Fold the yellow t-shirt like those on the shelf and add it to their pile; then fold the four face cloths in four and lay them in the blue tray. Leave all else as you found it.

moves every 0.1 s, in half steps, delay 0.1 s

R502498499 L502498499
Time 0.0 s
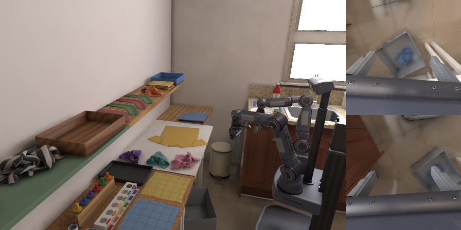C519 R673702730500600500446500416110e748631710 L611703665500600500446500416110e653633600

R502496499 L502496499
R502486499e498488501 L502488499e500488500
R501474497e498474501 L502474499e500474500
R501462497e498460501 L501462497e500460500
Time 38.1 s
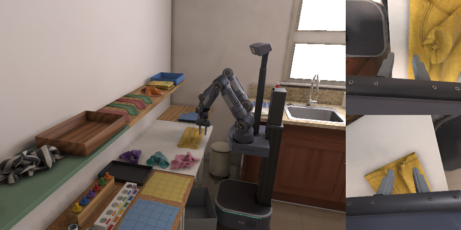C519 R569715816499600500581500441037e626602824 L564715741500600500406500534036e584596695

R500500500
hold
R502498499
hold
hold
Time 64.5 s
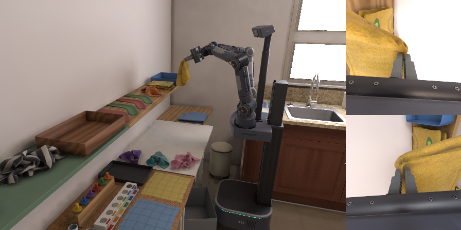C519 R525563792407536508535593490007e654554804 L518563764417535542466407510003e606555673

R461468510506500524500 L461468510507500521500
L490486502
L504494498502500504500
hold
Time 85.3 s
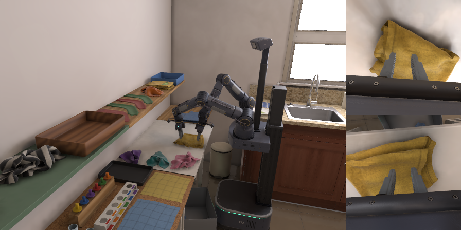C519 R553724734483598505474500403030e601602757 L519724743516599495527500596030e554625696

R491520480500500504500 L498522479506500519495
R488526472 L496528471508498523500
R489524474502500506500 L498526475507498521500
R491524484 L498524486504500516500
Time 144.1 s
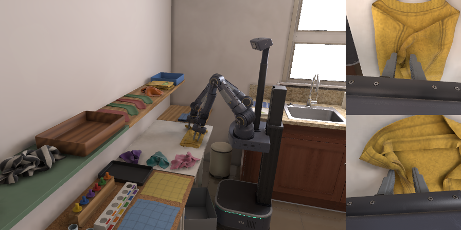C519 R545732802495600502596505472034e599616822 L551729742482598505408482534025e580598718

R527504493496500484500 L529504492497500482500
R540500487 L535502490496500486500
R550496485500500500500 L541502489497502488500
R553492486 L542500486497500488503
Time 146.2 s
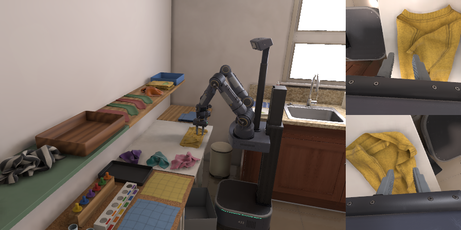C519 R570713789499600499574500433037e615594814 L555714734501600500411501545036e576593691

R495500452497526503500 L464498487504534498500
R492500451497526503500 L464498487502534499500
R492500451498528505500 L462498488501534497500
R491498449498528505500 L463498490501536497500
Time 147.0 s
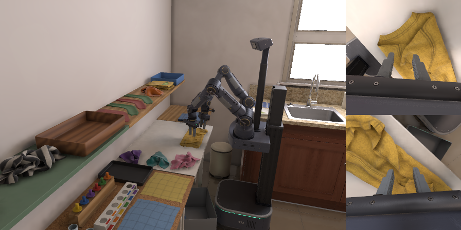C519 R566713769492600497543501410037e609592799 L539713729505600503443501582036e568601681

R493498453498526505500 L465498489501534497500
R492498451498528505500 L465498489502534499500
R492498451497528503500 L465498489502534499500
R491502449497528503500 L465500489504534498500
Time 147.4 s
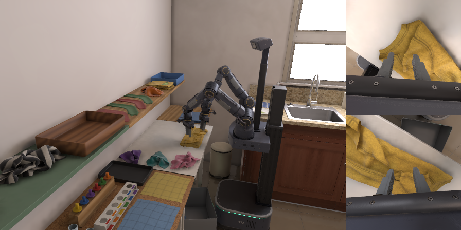C519 R564713758488599498522501403037e608592788 L530713727507600502467501595036e564606678

R485512444498528505500 L475510498502534495500
R477522431500528504500 L486520508500536496500
R471526423499528503500 L492528512499536494500
R471528421499530503503 L492528512500536496503
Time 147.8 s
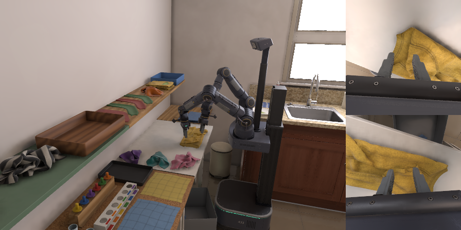C519 R560716746485599500505500400037e604595773 L526716727511599501489500599036e560613678

R470526426499528503500 L492526512500534496500
R472526425501528502500 L492526512500534496504
R471526427501528502500e482544432 L492528512499534494500
R475526430500528504500e487544438 L491526510499532494500
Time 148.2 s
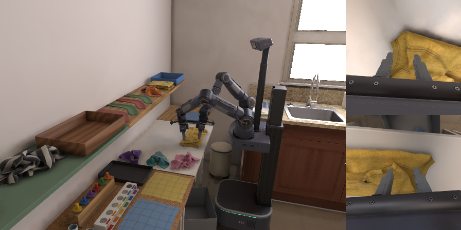C519 R553723729484599504481501402040e600603757 L524723729516599497517500599040e555620681

R485516454499518503500e492530460 L495516509499522498500
Re497514484
R500498500
hold
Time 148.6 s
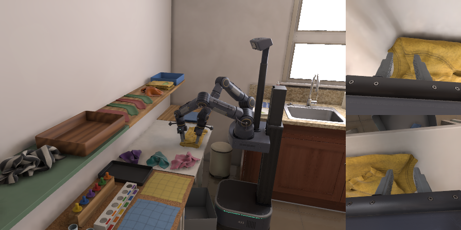C519 R550725723484599505473500404040e599607752 L523725730516599495526500596040e554623682

R501500502501500502503 L503500501502500499503
R502512504503500501500 L503512501504500498500
R504526505504500500505 L503526503506500498505
R502534506506500498500 L502534506506500498500
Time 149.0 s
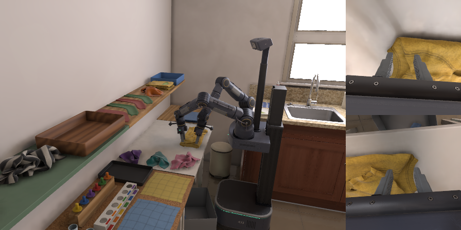C519 R550727723483598506473501404045e599609750 L523727731517599497526498596045e553625682

R502532506506500498500 L502532506506500499500
R502526506 L504524505
R503518501503500501500 L503518503
R503512501 L503512501
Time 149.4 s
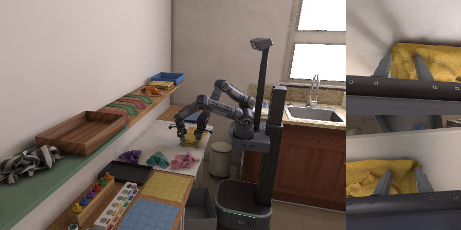C519 R550733724485598509473505404045e597613747 L524733731518598500527495596045e552629682

R503510501 L503512501
R503508501 L502508499
R503506501
hold
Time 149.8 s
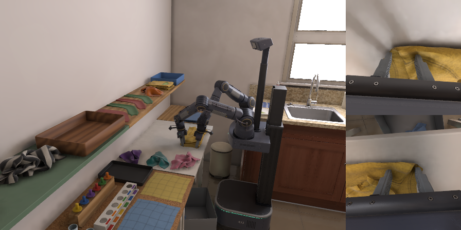C519 R550734724484598510473505404045e597614747 L523734731517598500527495596045e552630682

hold
R503506501499500498490 L502506499499500498490
hold
hold
hold
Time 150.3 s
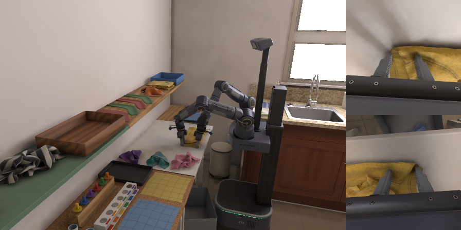C519 R550734724485598509473505404036e597614747 L523734732518598500526495596037e552630682

hold
hold
R503504503500500500490 L502506499500500500490
hold
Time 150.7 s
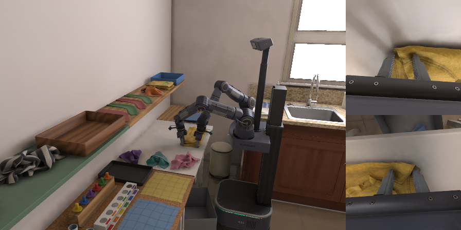C519 R550734724485598509473505404026e597614747 L523734732518598501527494596026e552630682

R503506501 L504506498
hold
R503504501500500500490 L504506498498500501490
R503504501500500500490 L504506498498500501490
hold
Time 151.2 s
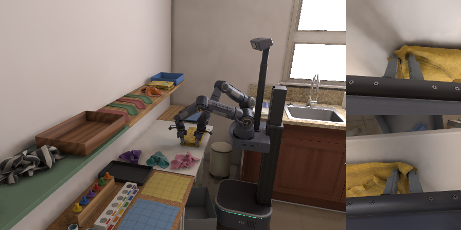C519 R550734724485598510473505404017e597614747 L523734732517598501527494596017e552630682

hold
R503506501500500500491 L503506497499500498491
hold
hold
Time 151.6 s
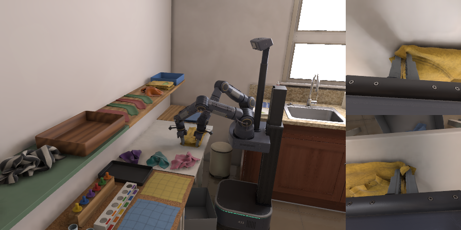C519 R550734724485598510473505404009e597614747 L523734732518598501527494596008e552630682

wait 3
R503498501500500500504 L503498501500500500504
hold
hold
R503502501
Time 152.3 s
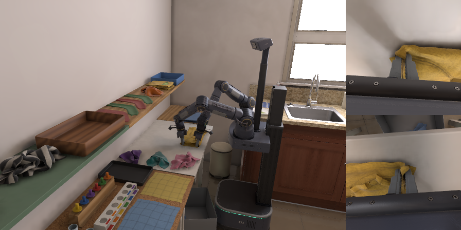C519 R550734724485598510473506404012e597614747 L523734732518598502527494596007e552630681

R503500501500500500497
L501500502500500500497
R501500502500500500496
R501500502500500500490 L503500501500500500494
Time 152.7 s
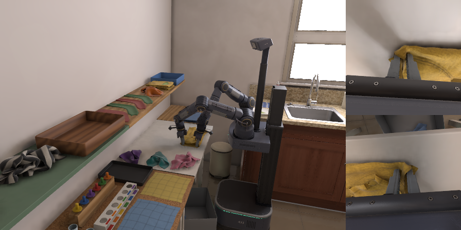C519 R550734724485598510473506404013e597614747 L523734732518598501527494596012e552630681

L503500501500500500494
R502502499
R502502499
hold
hold
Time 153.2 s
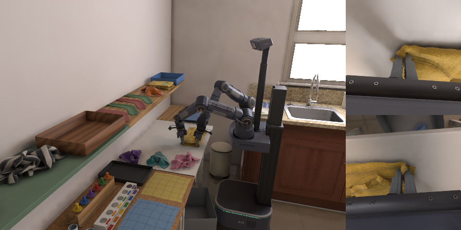C519 R550734724485598510473506404005e597614747 L523734732518598502527493596004e552630681

hold
hold
hold
hold
R502502499498500501500
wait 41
R507464506496498502500 L506464504496498502500
R510426513494496502500 L509426507493496503500
R513402516494496502500 L511402511493496503500
R513404516496496500500 L511402511494496501500
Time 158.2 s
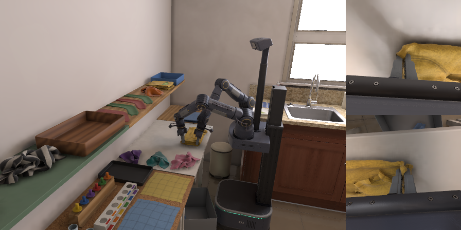C519 R552723726483598507475502403004e601604753 L525723733517599499525497597004e555622682

R513406514496496500500 L511404511496496500500
R513410514496496502500 L511408511496496502500
R516414522500490500500 L514414513500490500500
R521424528506484498500 L517424514504484498500
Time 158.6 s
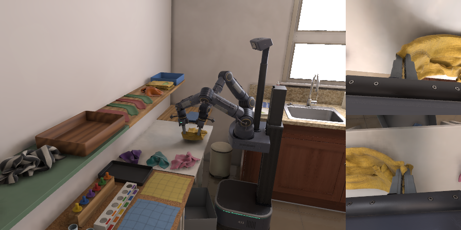C519 R554704729483598504479500402004e609593763 L527704735517599497521499598004e560611681

R521430534508480499500 L519432514506480499500
R521432534508480499500 L519432514508480499500
R521432534508480499500 L519430514508480499500
R521432534508480499500 L519430514508480499500
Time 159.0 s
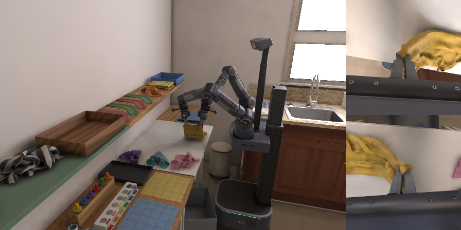C519 R558692735483598506491505400004e617585772 L530692737517598504508494599004e566604678

R520432533509480501500 L521432513509480501500
R520432533509480501500 L521432513509480501500
R520430533509478501500 L521430513507480501500
R518432536509478501500 L521430513506478499500
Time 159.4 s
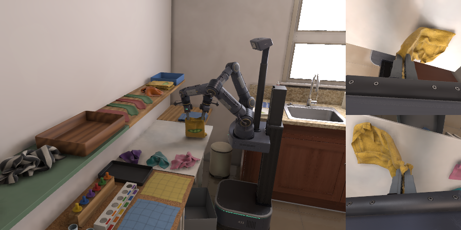C519 R562676742481598510508511401004e626580780 L534676740516598513492488599004e573597675

R510438539511474500500 L514436513509474501500
R502442540512472502500 L505442513513472501500
R496446541514470503500 L503446512514470503500
R495448539515470504500 L503446512513470505500
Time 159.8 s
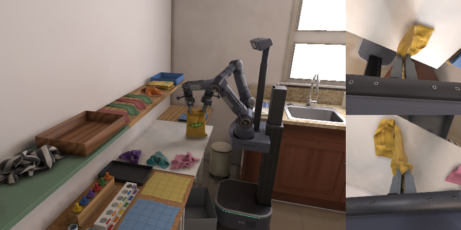C519 R562665749479597513524518405004e633577786 L535665742512597522476481595004e579592671

R494446542513468505500 L505446513513468505500
R494446542513470505500 L505448513513470505500
R492446543514470507500 L505446513513470505500
R490446539512470508500 L506444515512470508500
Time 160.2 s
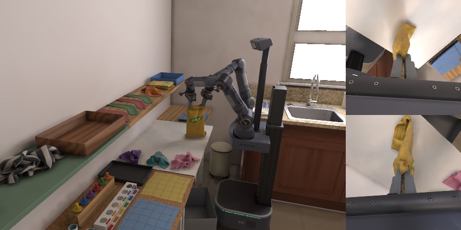C519 R561655758472595517543528414004e639576792 L536655745503594533457472586004e587586668

R492448538512470508500 L508446514512468508500
R490446539512468508500 L508446514512468508500
R490446537510468509500 L508446514510470509500
R488448538511470511500 L506448515510470509500
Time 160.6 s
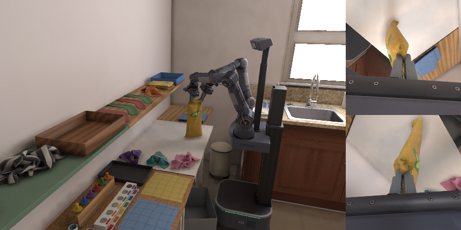C519 R559644766463591517559537429004e646575798 L537644748490591540441462571004e596582666

R480454535511472511500 L499454513508470509500
R473462529508472509500 L491462510508472509500
R465464526506472508500 L487464510507472510500
R465464526506472508500 L487464510507474510500
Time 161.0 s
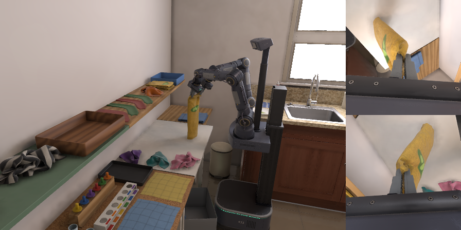C519 R553634773453587513571546446004e650575801 L536634751474587541430453553004e601580666

R465464524507472510500 L489464509507474510500
R465464524507472510500 L489464509507472510500
R466464523507474510500 L489464511506472508500
R466464523505474511500 L488464512504472509500
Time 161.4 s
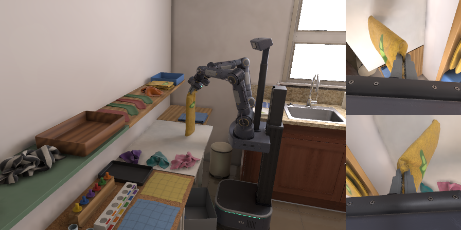C519 R545627778446584507576553463004e650576803 L533627753460583539424447537004e604579668

R464464522505472511500 L488464512505472511500
R467468520504474509500 L492468512502474510500
R479478513503482507500 L494478507503484507500
R493490505 L499490503502494504500
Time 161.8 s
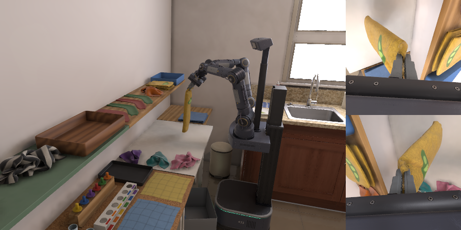C519 R539621782440580500578558476004e649576805 L531621755450580533422441523004e604578671

hold
L504498498
hold
hold
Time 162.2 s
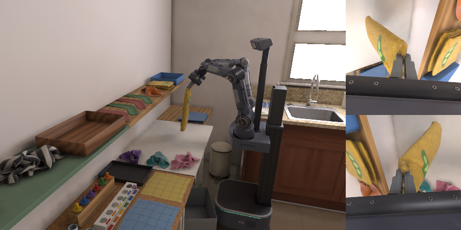C519 R538621782439580499578559478004e649576805 L531621755449579533423441522004e604578670

hold
hold
hold
hold
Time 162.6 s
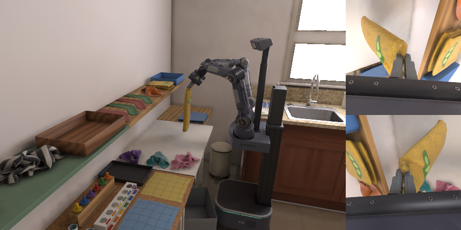C519 R538621782439580500578559478004e649576805 L531621755449579533423441522004e604578670

hold
hold
hold
hold
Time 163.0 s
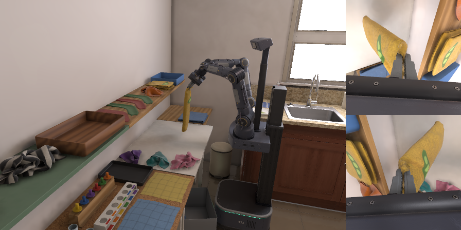C519 R538621782439580500578559478004e649576805 L531621755449579533423441522004e604578670

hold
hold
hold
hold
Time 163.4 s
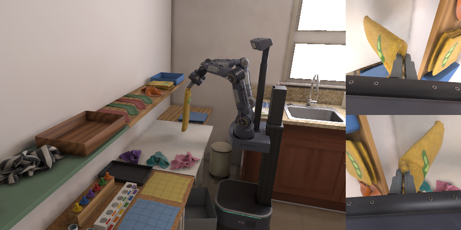C519 R538621782439580500578559478004e649576805 L531621755449579533423441522004e604578670

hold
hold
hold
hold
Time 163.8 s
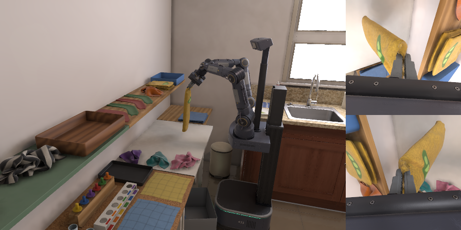C519 R538621782439580500578559478004e649576805 L531621755449579533423441522004e604578670

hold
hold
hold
R483508507 L483508507
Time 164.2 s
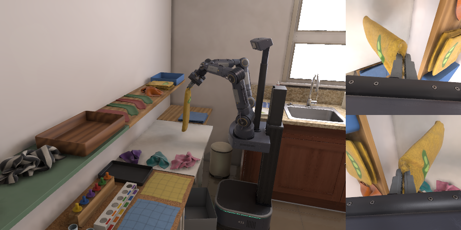C519 R538621782439580500578559478004e649576805 L531621755449579533423441522004e604578670

R463516516 L462516514
R450522519 L449522518499500498500
R450518515 L450520515
R451516512 L453518513
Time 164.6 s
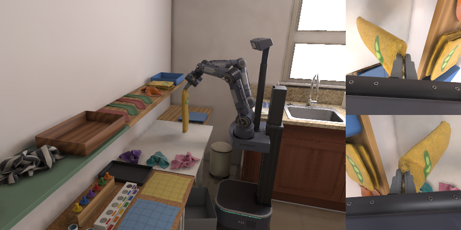C519 R529625785440580499578559478004e641578804 L521625758450580533422442523004e597580675

R457518512 L456518510
R477530508498500496500 L476528506499500498500
R500540500497500493500 L498540501498500494500
R514546496497500493500 L514544496499500492500
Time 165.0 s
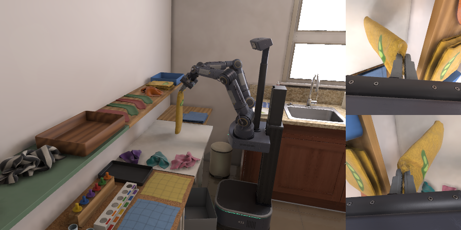C519 R524632787442582498580556477004e635580804 L516632760452582532421444523004e592582678

R517546495499500492500 L517546495498500490500
R525546493498500490500 L525546492496500491500
R533542490498500490500 L533544490496500491500
R541542489498500490500 L540542487498500490500
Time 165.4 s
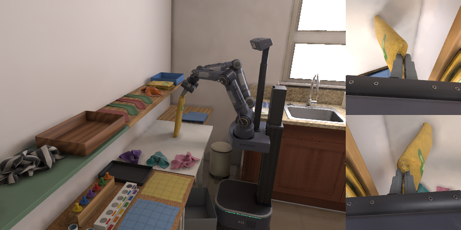C519 R529642785448585497583550476004e635580805 L521642758457585530417450525004e592582678

R541542489498500490500 L540542487498498490500
R541542489496500491500 L538542488498500490500
R541544489496500491500 L539542490496500491500
R540542487498500490500 L541542489496500491500
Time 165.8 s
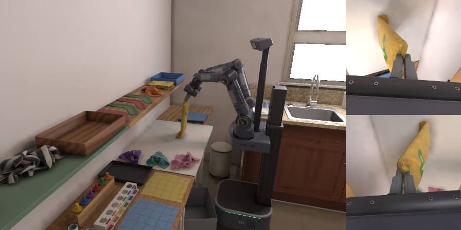C519 R537651783453588495586544474004e638579805 L529651756463589528414456525004e593582676

R538542488498498490500 L541542489497500493500
R538542488498498490500 L540542487498500490500
R539542490498500490500 L538542488498500490500
R541544489497500488500 L541544489497500488500
